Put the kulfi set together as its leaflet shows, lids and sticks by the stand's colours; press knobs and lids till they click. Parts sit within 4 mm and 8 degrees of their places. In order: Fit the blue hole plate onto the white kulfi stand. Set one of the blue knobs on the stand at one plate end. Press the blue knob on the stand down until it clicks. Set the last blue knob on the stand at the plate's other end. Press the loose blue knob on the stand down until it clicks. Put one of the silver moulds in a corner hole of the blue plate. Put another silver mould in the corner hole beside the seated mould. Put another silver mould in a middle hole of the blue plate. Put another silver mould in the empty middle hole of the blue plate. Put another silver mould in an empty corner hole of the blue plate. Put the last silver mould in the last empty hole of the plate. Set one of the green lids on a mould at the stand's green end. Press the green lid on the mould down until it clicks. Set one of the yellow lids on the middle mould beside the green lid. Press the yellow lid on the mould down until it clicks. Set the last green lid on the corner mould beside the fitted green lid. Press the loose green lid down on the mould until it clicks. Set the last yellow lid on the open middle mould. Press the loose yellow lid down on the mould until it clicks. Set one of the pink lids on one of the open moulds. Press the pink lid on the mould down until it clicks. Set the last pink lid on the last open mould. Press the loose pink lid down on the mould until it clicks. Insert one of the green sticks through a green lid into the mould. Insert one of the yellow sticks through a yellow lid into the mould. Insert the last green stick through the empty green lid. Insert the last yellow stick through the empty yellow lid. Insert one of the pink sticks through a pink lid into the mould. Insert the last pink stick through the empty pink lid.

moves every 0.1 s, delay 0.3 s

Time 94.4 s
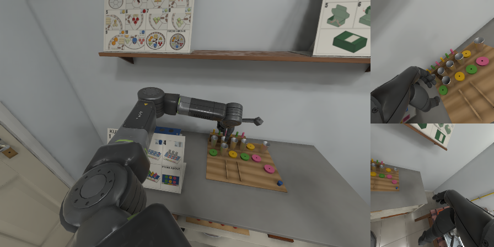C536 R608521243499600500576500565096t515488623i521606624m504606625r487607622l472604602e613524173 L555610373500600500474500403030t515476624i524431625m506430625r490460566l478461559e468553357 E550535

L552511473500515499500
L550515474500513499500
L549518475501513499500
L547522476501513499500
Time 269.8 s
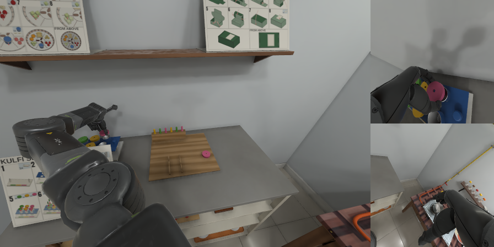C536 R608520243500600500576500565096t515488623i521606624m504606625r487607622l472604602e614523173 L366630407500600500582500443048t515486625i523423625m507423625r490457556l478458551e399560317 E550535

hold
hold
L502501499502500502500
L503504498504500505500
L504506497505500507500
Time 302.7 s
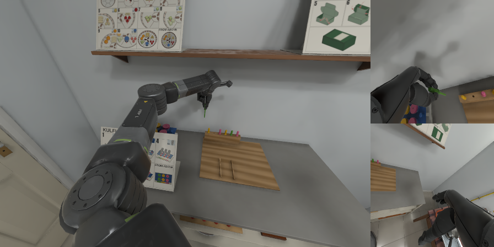C536 R607520243499600500576500565096t515488623i521606624m504606625r487607622l472604602e613523173 L528593429500600501512501401007t515464625i524443626m506442625r490460564l479460558e470549357 E550535

L442496508500497500500
L440497508
L441497508500498500500
L441498508500497501500
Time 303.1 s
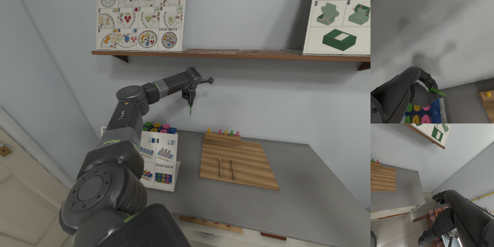C536 R607520243499600500576500565096t515488623i521606624m504606625r487607622l472604602e613523173 L505591433500600500516500401007t515464625i524443626m506442625r490460564l479460558e452551355 E550535

L442498509500497501500
L441498509500497500500
L442498508500497500500
L441499508500497500500
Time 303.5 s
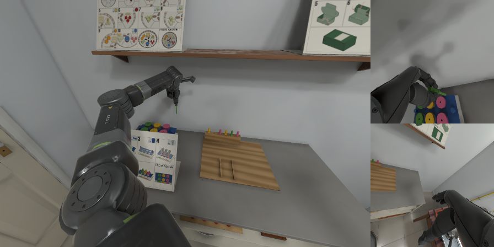C536 R607520243500600500576500565096t515488623i521606624m504606625r487607622l472604602e613523173 L481591437500600500519500402007t515464625i524443626m506442625r490460564l479460558e438553351 E550535

L442499508500498500500
L441498508500498500500
L442498508501498501500
L447499508501498501500
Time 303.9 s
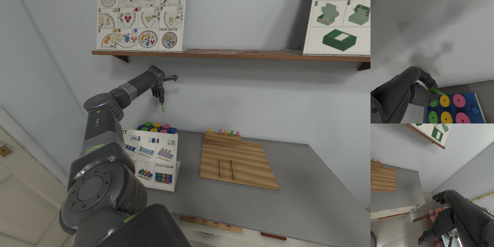C536 R608520243500600500576500565096t515488623i521606624m504606625r487607622l472604602e613523173 L457591441500600500523500403007t515464625i524443626m506442625r490460564l479460558e429555347 E550535

L454502507501498500500
L467506505500498500500
L479510503
L492510501
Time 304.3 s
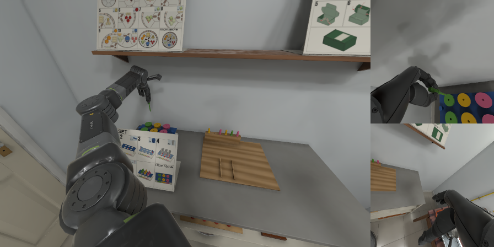C536 R608519243500600500576500565096t515488623i521606624m504606625r487607622l472604602e614523173 L434591444500600500525500403007t515464625i524443626m506442625r490460564l479460558e425555344 E550535

L497508499
L500505499
L501503499
hold
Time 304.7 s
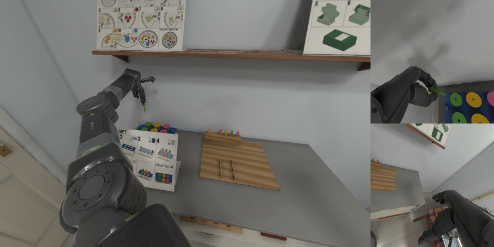C536 R608519243500600500576500565096t515488623i521606624m504606625r487607622l472604602e614523173 L426595445500600500527500404007t515464625i524443626m506442625r490460564l479460558e425556344 E550535

L501500499
hold
hold
L501499499
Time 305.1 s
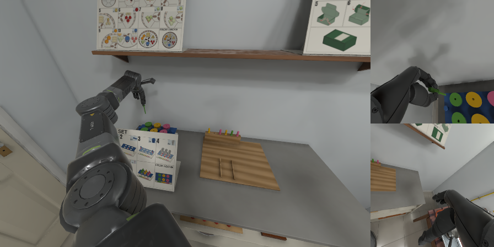C536 R608519243500600500576500565096t515488623i521606624m504606625r487607622l472604602e614523173 L426597445500600500527500404007t515464625i524443626m506442625r490460564l479460558e424556344 E550535

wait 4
L502498498
hold
L502498499
hold
hold
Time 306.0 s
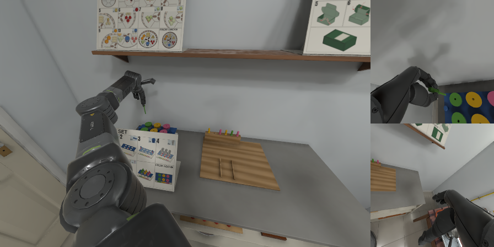C536 R608519243500600500576500565096t515488623i521606624m504606625r487607622l472604602e614523173 L426597445500600500527500404007t515464625i524443626m506442625r490460564l479460558e424556344 E550535

hold
L502511497
L504524496
L504534495501500501500
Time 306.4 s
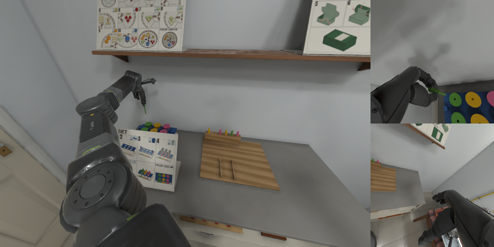C536 R608519243500600500576500565096t515488623i521606624m504606625r487607622l472604602e614523173 L426597445500600500527500404007t515464625i524443626m506442625r490460564l479460558e424556344 E550535

L504534496501500501500
L503530496
L502523498
L502513499
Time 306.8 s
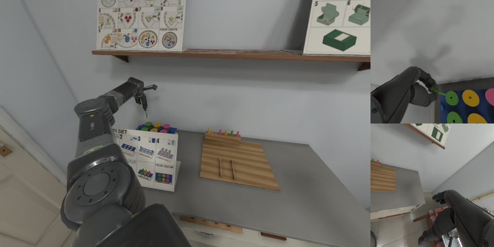C536 R608519243500600500576500565096t515488623i521606624m504606625r487607622l472604602e614523173 L428607444499600501527501404007t515464625i524443626m506442625r490460564l479460558e422558343 E550535

L501507499
L501502499
hold
L501499499
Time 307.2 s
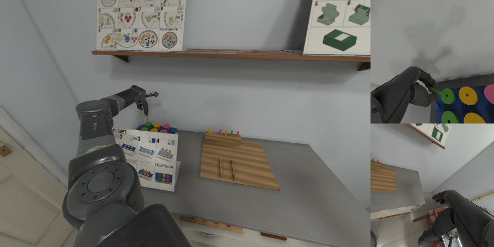C536 R608519243500600500576500565096t515488623i521606624m504606625r487607622l472604602e614523173 L428616444499600501527501404007t515464625i524443626m506442625r490460564l479460558e422559342 E550535

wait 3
L500502499
L500505498
L500508498
L500507499
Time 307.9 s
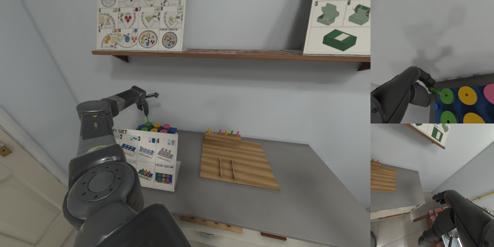C536 R608519243500600500576500565096t515488623i521606624m504606625r487607622l472604602e614523173 L428617444499600501527501404007t515464625i524443626m506442625r490460564l479460558e422559342 E550535

L501504499
hold
hold
hold
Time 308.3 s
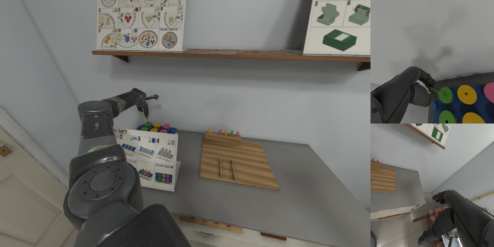C536 R608519243500600500576500565096t515488623i521606624m504606625r487607622l472604602e614523173 L428620444499600501527501404007t515464625i524443626m506442625r490460564l479460558e422559343 E550535

L500510499
L500522499
L501528499
L502525499
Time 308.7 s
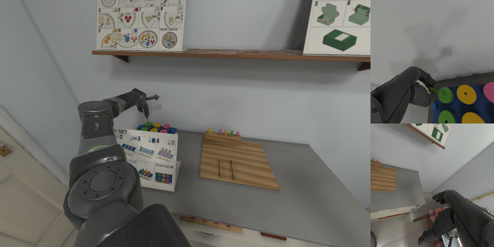C536 R608519243500600500576500565096t515488623i521606624m504606625r487607622l472604602e614523173 L428621444499600501527501404007t515464625i524443626m506442625r490460564l479460558e422559343 E550535

L502519499
L501514499
L500507499
hold
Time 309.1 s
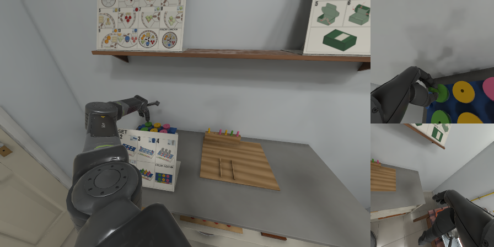C536 R608519243500600500576500565096t515488623i521606624m504606625r487607622l472604602e614523173 L428632443499600500527501404007t515464625i524443626m506442625r490460564l479460558e425561344 E550535

hold
L501499499
hold
hold
Li500501500l500500499
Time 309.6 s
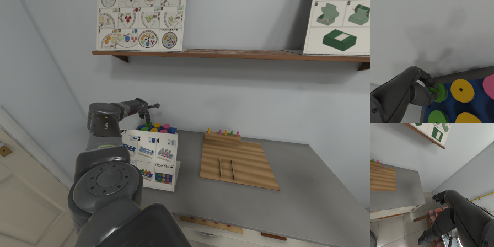C536 R608519243500600500576500565096t515488623i521606624m504606625r487607622l472604602e614523173 L428635444499600501527501404006t515464625i524443626m506442625r490460564l479460558e426562345 E550535

Lt500499500
Lt500501500i500499500m500499500l500500501
Lt500502500m500498500l500500501
Lt500502500i500498500m500498500
Lt500503500i500497500m500497500
Lt500505500i500493500m500494500
Lt500505500m500494500r500500501
Lm500497500r500500502l500500501
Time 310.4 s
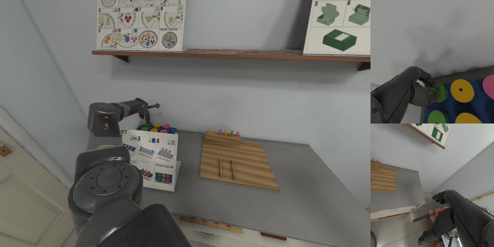C536 R608519243500600500576500565096t515488623i521606624m504606625r487607622l472604602e614523173 L428635444499600501527501404011t514467625i524441626m506440625r490460564l478461558e426562345 E550535

Lm500499500
hold
Lt501500500
L501497499
L501486499
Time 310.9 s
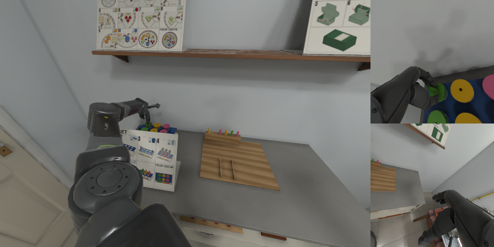C536 R608519243500600500576500565096t515488623i521606624m504606625r487607622l472604602e614523173 L428635444499600501527501404022t514472625i524435626m506435625r490460566l478461559e426562345 E550535

L502472499t500501500i500499500m500499500
L505458498
L512452496500502500500
L528457494500507500500
L543468492500512500500
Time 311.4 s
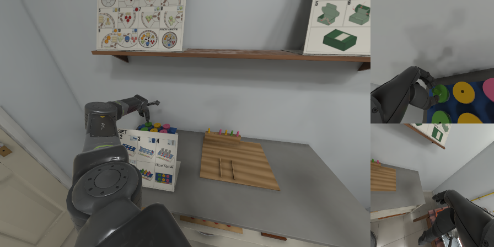C536 R608519243500600500576500565096t515488623i521606624m504606625r487607622l472604602e614523173 L429626444499600501527501404023t515472625i524434626m506434625r490460566l478461559e423560343 E550535

L555479491499514500500
L556486491499513500500
L558490491500513500500
L558492490500514500500
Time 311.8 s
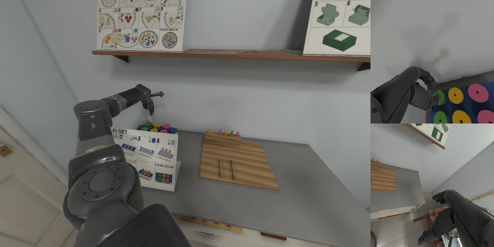C536 R608519243500600500576500565096t515488623i521606624m504606625r487607622l472604602e614523173 L441612442499600501516501401024t515473625i524434626m506434625r490460566l478461559e421558342 E550535

L557494490500516500500
Re500500500 L558496490499517499500e516497510
L557498490499516499500
L558497490500516499500
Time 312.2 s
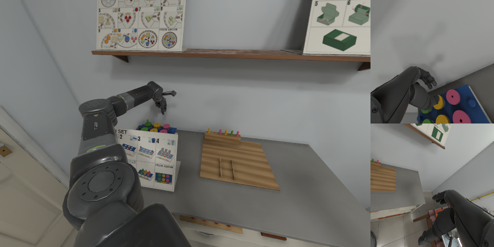C536 R608520243500600500576500565096t515488623i521606624m504606625r487607622l472604602e613523173 L464609438499600501497501400024t515473625i524434626m506434625r490460566l478461559e424558344 E550535

L557499490500516500500
L558500490500516500500
L557501490500517500500
L558504489500518499500
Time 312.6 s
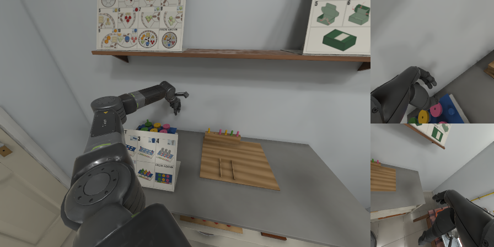C536 R608519243500600500576500565096t515488623i521606624m504606625r487607622l472604602e613523173 L490608434499600500471500404024t515473625i524434626m506434625r490460566l478461559e434558349 E550535

L556506490500515499500
L556508490500513500500
L554513490500512500500e537502508
L553517490500513499500
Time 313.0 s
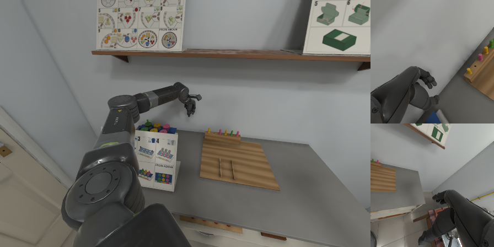C536 R607520243500600500576500565096t515488623i521606624m504606625r487607622l472604602e613523173 L511610431500600500451500413024t515473625i524434626m506434625r490460566l478461559e443558353 E550535

L545519492501513499500
L538521492501513500500
L526520494500508500500
L515518496
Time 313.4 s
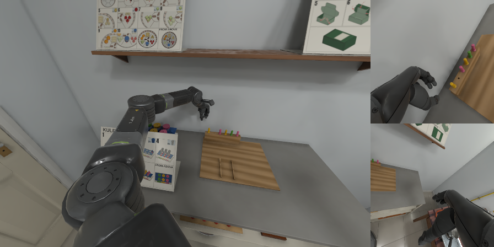C536 R607520243500600500576500565096t515488623i521606624m504606625r487607622l472604602e613523173 L532616428500600499437500423024t515473625i524434626m506434625r490460566l478461559e458560356 E550535

L506513498
L501509498
L499504499
L500503499
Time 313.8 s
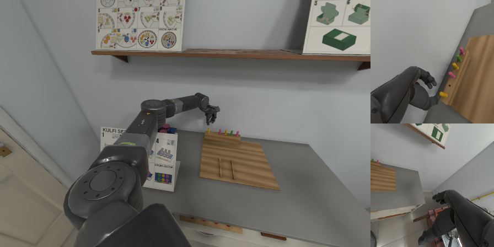C536 R607520243499600500576500565096t515488623i521606624m504606625r487607622l472604602e613523173 L542625426500600499430499429024t515473625i524434626m506434625r490460566l478461559e468564357 E550535

L500502499
hold
hold
hold
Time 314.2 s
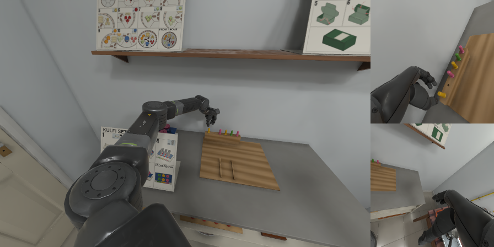C536 R607519243500600500576500565096t515488623i521606624m504606625r487607622l472604602e613523173 L542627427500600500430500429024t515473625i524434626m506434625r490460566l478461559e469566357 E550535

hold
hold
L499499499
L498499499
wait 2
L500498498
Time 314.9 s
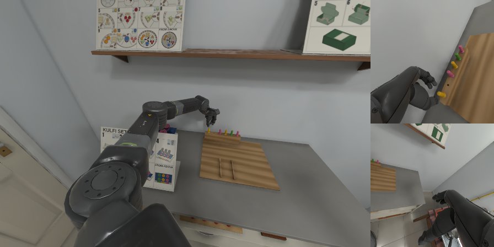C536 R607519243499600500576500565096t515488623i521606624m504606625r487607622l472604602e613523173 L542628427500600500430500429024t515473625i524434626m506434625r490460566l478461559e469566357 E550535

hold
L500500499
L499508501501500500500
L499517501
L499523501
L499524500
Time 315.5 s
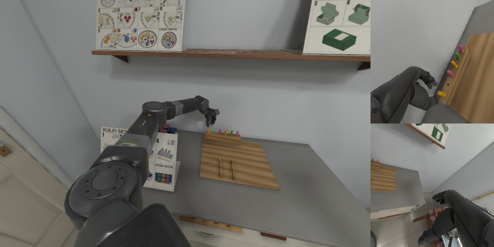C536 R607519243500600500576500565096t515488623i521606624m504606625r487607622l472604602e613523173 L542628427500600500430500429024t515473625i524434626m506434625r490460566l478461559e469566357 E550535

L500521499
L500516498
L500508499
L499502499
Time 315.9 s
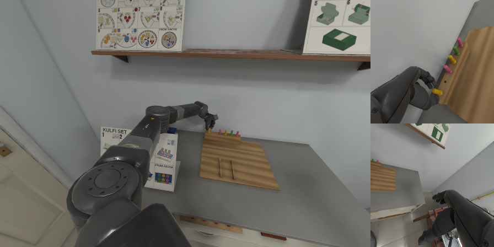C536 R607520243500600500576500565096t515488623i521606624m504606625r487607622l472604602e613523173 L541638427500600500430500429024t515473625i524434626m506434625r490460566l478461559e471571356 E550535

hold
Lt500496500i500504500m500503500
Lt500494500i500507500m500505500
Lt500494500m500505500
Lt500494499i500507499m500505500
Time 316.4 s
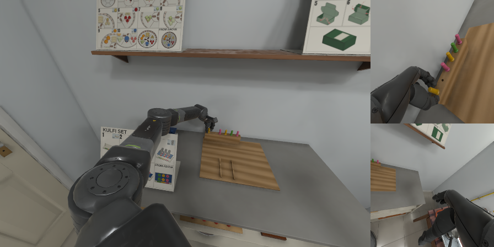C536 R607519243500600500576500565096t515488623i521606624m504606625r487607622l472604602e613523173 L542641427500600500430500429023t515472625i524434626m506434625r490460566l478461559e472573356 E550535

Lt500494500i500507500m500505500
Lt500495500i500506500m500505500
Lt500501500i500501500m500503500
Lt500498499i499502499m500501499r500500499
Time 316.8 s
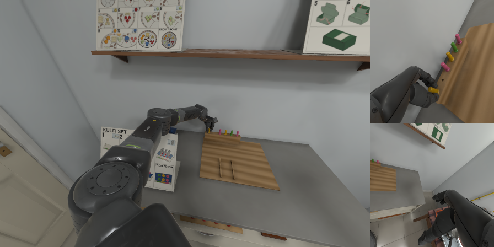C536 R607519243500600500576500565096t515488623i521606624m504606625r487607622l472604602e613523173 L542641427500600500430500429010t515466625i524442626m506439625r490460566l478461559e472573356 E550535

Li499501499l501500499
Lr500500498l501500498
hold
hold
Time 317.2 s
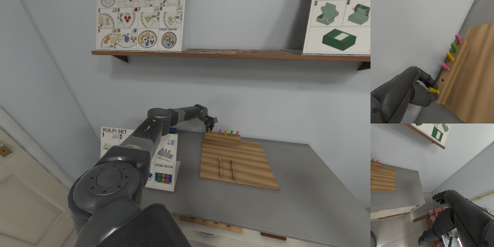C536 R607520243499600500576500565096t515488623i521606624m504606625r487607622l472604602e613523173 L542641427500600500430500429007t515465625i524445626m507442625r490460565l478461559e472573356 E550535

L500485499
L500471499
L500454499e491477504
L498447498e490474504
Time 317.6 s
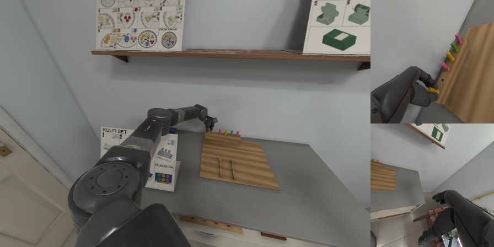C536 R607520243499600500576500565096t515488623i521606624m504606625r487607622l472604602e613523173 L542641427500600500430500429007t515465625i524445626m507442625r490460564l479460558e472573356 E550535

L489444500500499500500e483475502
L478451502500498500500e478480501
L462463505500496500500
L450476507499495500500
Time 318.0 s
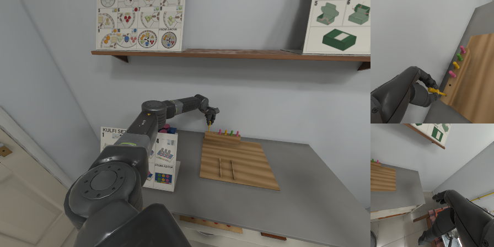C536 R607520243499600500576500565096t515488623i521606624m504606625r487607622l472604602e613523173 L541623427500600501430501429007t515465625i524445626m507442625r490460564l479460558e468565357 E550535

L443484508499495500500
L444485508500495500500
L444485508500494500500
L445485508500494500500
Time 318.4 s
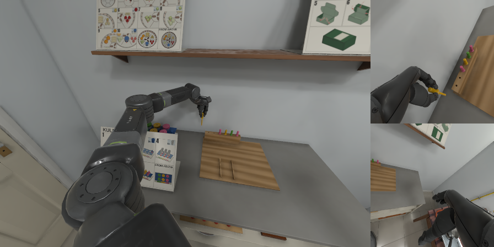C536 R607519243499600500576500565096t515488623i521606624m504606625r487607622l472604602e613523173 L525610430500600500434500425007t515465625i524445626m507442625r490460564l479461558e456559356 E550535

L443485508500494500500
L445484507500494500500
L444484508500494500500
L443484508500494500500
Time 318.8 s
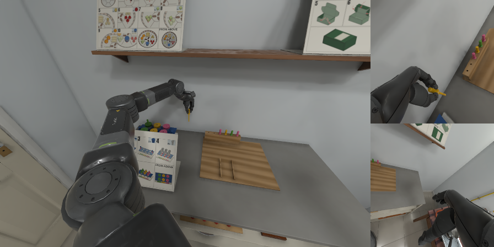C536 R607519243500600500576500565096t515488623i521606624m504606625r487607622l472604602e613523173 L502605434500600500440501420007t515465625i524445626m507442625r490460564l479461558e442558353 E550535

L443485508500494500500
L444485508500494501500
L445485508500495501500
L445485508500494500500
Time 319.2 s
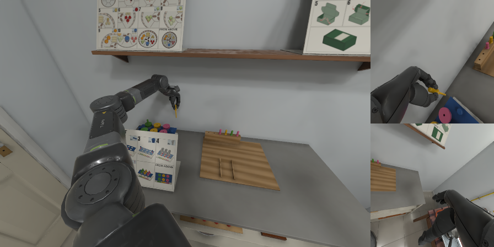C536 R607519243500600500576500565096t515488623i521606624m504606625r487607622l472604602e613523173 L479599437501600501447501415007t515465625i524445626m507442625r490460564l479461558e432557348 E550535

L449487507500494500500
L456491506500495500500
L467499505500497501500
L479505503500498501500
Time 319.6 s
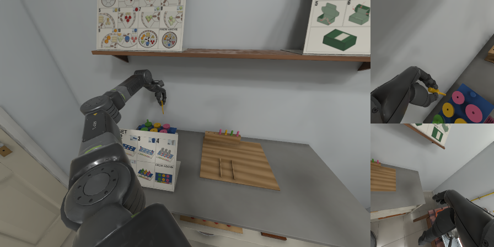C536 R608519243500600500576500565096t515488623i521606624m504606625r487607622l472604602e613523173 L457593440501600500455501411007t515465625i524445626m507442625r490460564l479461558e426557345 E550535

L491508501
L497508499
L501506499
L501503499
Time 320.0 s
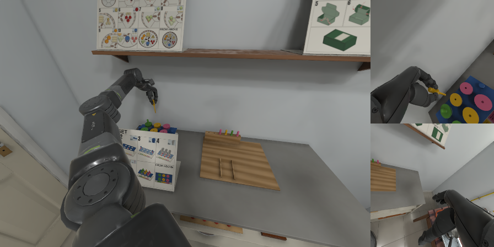C536 R608519243500600500576500565096t515488623i521606624m504606625r487607622l472604602e614523173 L444594442500600500458500409007t515465625i524445626m507442625r490460564l479461558e426556345 E550535

L501501499
hold
L501500499
hold
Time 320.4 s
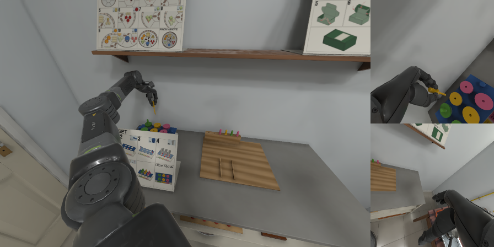C536 R608519243500600500576500565096t515488623i521606624m504606625r487607622l472604602e613523173 L444596442500600500458500409007t515465625i524445626m507442625r490460564l479461558e426557345 E550535

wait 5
L502498499
hold
hold
hold
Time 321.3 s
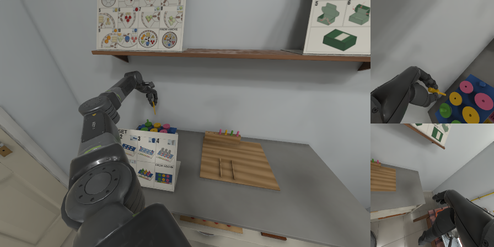C536 R608519243500600500576500565096t515488623i521606624m504606625r487607622l472604602e613523173 L444597443500600500458500409007t515465625i524445626m507442625r490460564l479461558e425557345 E550535

L502511497
L503523495499500501500
L503531494
L503531495
